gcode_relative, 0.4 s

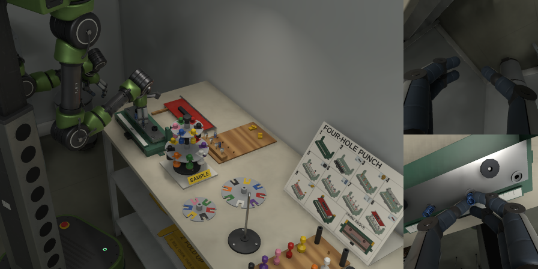R 380 -210 891, -1 -5 -100, -63 -77 4, 1, tips 0 -10 146, 12 12 147, -12 5 146. L 506 168 830, 34 0 -94, -41 90 -15, 32, tips 0 25 145, 12 -24 147, -12 -24 146. Base. Camera -893 -1330 2038, 68 44 -58, 56 -83 2

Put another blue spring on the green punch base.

T1 G91 G1 X-0.1 Y0.3 Z-3.0 A0.1 B0.5 C0.0 S0.0
